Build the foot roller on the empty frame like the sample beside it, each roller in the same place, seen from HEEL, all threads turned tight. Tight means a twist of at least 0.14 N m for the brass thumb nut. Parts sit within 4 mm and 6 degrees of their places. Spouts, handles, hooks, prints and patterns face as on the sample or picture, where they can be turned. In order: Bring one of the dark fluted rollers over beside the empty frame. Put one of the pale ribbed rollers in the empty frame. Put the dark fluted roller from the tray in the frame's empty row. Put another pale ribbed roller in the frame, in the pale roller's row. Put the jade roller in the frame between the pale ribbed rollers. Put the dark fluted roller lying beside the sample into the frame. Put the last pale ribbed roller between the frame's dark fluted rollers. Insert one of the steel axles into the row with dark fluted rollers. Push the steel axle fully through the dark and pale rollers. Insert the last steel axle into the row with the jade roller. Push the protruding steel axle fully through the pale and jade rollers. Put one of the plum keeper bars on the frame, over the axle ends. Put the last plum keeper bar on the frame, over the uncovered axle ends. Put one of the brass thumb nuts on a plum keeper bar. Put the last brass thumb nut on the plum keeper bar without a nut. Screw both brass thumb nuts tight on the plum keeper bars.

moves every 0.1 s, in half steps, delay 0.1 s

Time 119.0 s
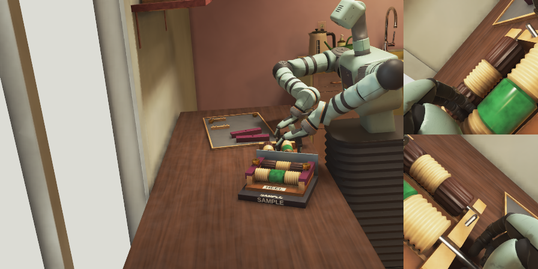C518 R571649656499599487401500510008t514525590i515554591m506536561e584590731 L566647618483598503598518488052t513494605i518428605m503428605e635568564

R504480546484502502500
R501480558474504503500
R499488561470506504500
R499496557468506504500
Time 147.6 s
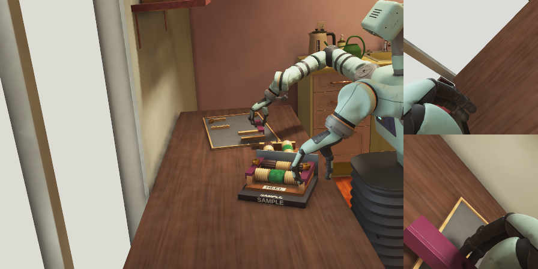C518 R548634678498600501400498500019t512523604i520553605m505554605e635575715 L552603472500600500600500502052t513493605i518428605m503429605e646567452

R518490464498444498500
R518490464500446498500
R518488464500446500500
R518488464500446498500
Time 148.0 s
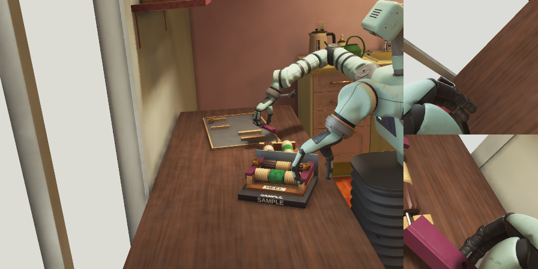C518 R552632670498600501409499459019t512523604i520553605m505554605e637573715 L552603472500600500600500502052t513493605i518428605m503429605e646567452

R520488463500446498500
R520488463498444498500
R518490464500444498500e475512497
R518490464500446498500e471512496
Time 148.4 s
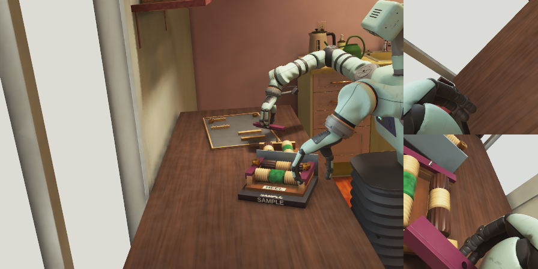C518 R556630662499600500434499425019t512523604i520553605m505554605e634575715 L552603472500600500600500502052t513493605i518428605m503429605e646567452

R519488461500446498500
R520490463500446500500
R518498468500450500500
R515506472502458498500
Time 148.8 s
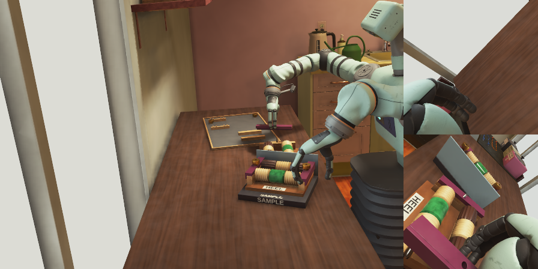C518 R560629654500600500470500405019t512523604i520553605m505554605e628578714 L552603472500600500600500502052t513493605i518428605m503429605e646567452

R510516481502474500500
R505522491500488500500
R504514500
R502504502
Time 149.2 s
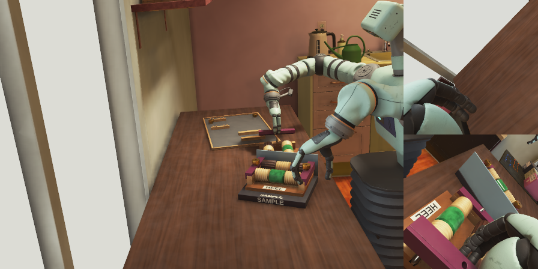C518 R561633650500600501487501401019t512523604i520553605m505554605e622582713 L552603472500600500600500502052t513493605i518428605m503429605e646567452

hold
hold
R502506500498504500500
R502516500496506500500
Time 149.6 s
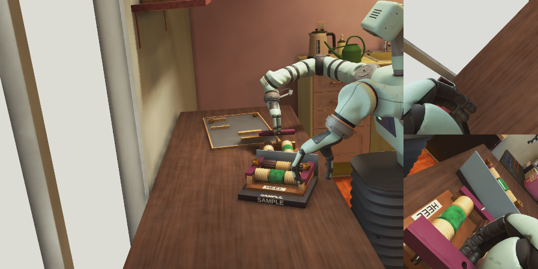C518 R561634650500600500486500401019t512523604i520553605m505554605e622583713 L552603472500600500600500502052t513493605i518428605m503429605e646567452

R502516502498506502500
R502514502498504502500
R504512500
R504512500
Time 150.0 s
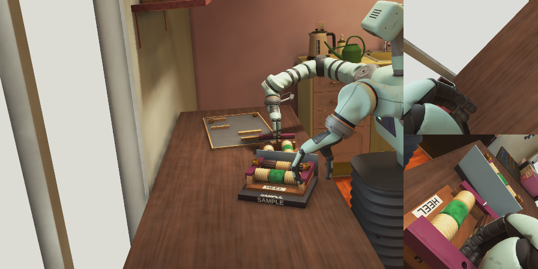C518 R561638650499600499483498402019t512523604i520553605m505554605e624584713 L552603472500600500600500502052t513493605i518428605m503429605e646567452

R502514500
R502514500
R502514500
R502514502t501512497i499493498m500495498
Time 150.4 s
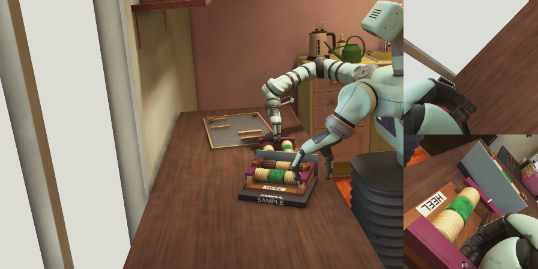C518 R562641650499600498483498402019t512523604i520553605m505554605e623586713 L552603472500600500600500502052t513493605i518428605m503429605e646567452

Rt500504499i500498499m500498499
Rt500499500i500501500m500501500
Rt500499500i500501500m500501500
Rt500498500i500502500m500502500
Rt500498500i500503500m500503500
R502498500t500495500i500507500m500506500
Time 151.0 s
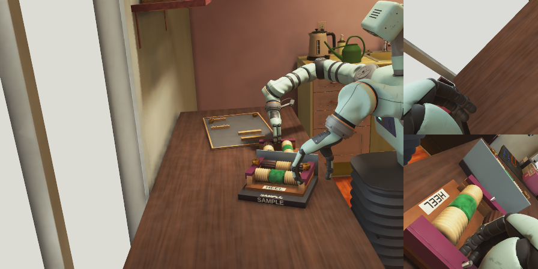C518 R562643650499600499483498402022t512520604i520555605m505556605e623587713 L552603472500600500600500502052t513493605i518428605m503429605e646567452

hold
Rt501497500
hold
hold
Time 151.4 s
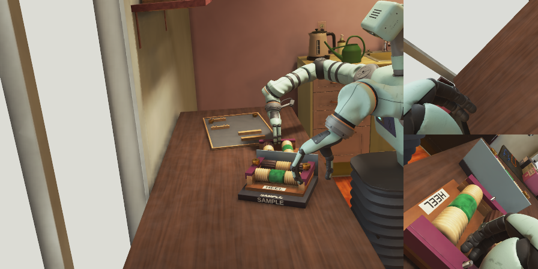C518 R562643650499600499483498402033t512516604i520562605m505561605e623587713 L552603472500600500600500502052t513493605i518428605m503429605e646567452

hold
E498500
E481498
E452495
E420491
E401489
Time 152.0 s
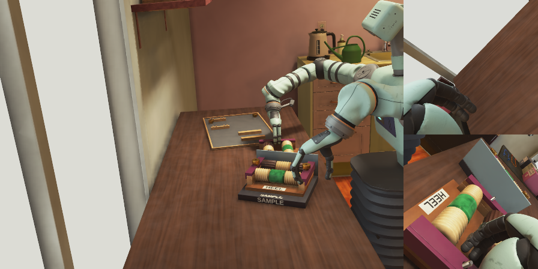C518 R562643650499600499483498402033t513516604i520562605m505562605e623587713 L552603472500600500600500502052t513493605i518428605m503429605e646567452

E402489
E423492
hold
hold
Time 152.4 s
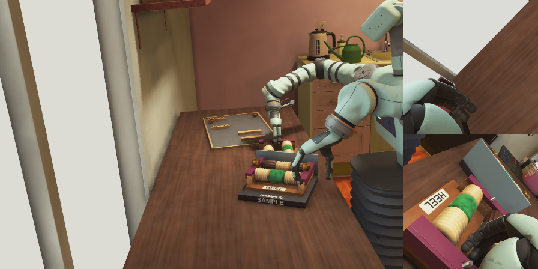C518 R562643650499600498483498402033t513516604i520562605m505562605e623587713 L552603472500600500600500502052t513493605i518428605m503429605e646567452

hold
hold
hold
hold
hold
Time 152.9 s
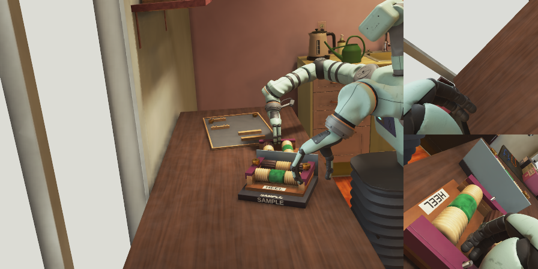C518 R562643650499600498483498402033t513516604i520562605m505562605e623587713 L552603472500600500600500502052t513493605i518428605m503429605e646567452

R501484502
R501466504500502500500i500501500m500502500
R501448517500510500500
R501438537500520500500m500501500
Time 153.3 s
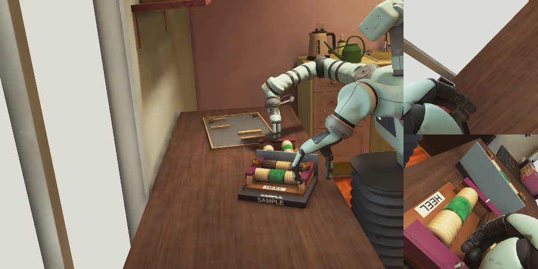C518 R561638651499600499481498402034t513516604i520562605m505562605e624585713 L552603472500600500600500502052t513493605i518428605m503429605e646567452

R501456566500536500500
R499484588500550500500
R496498598500556500500
R497504599500556500500
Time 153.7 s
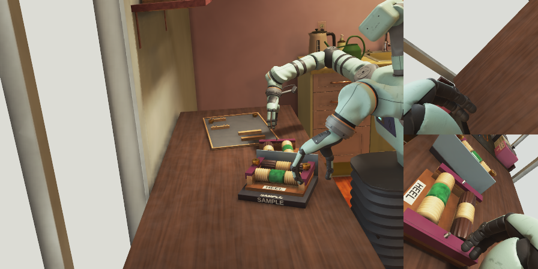C518 R561631667499600499452498412034t513516604i520563605m505563605e635576716 L552603472500600500600500502052t513493605i518428605m503429605e646567452

R497506599502554499500
R496506598502554499500
R498504597500556500500
R498504597500556500500
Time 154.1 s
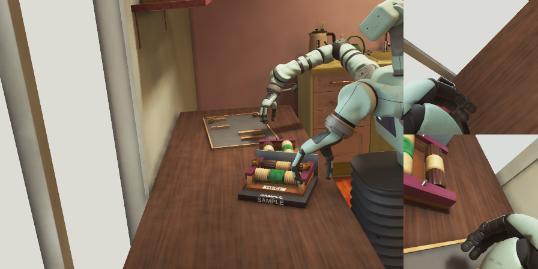C518 R559633689500600499420499440034t513516604i520563605m505563605e645569715 L552603472500600500600500502052t513493605i518428605m503429605e646567452

R496504598503556500500
R496506598503556500500
R498506597502554499500
R498504597502554499500
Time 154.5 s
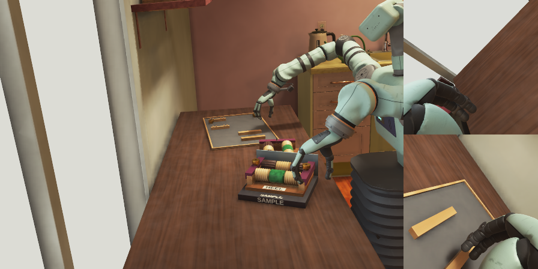C518 R558635711500600499402499480034t513516604i520563605m505563605e649565714 L552603472500600500600500502052t513493605i518428605m503429605e646567452

R498506597501556502500
R498506597501556502500
R496506598502556499500
R496504598502556499500
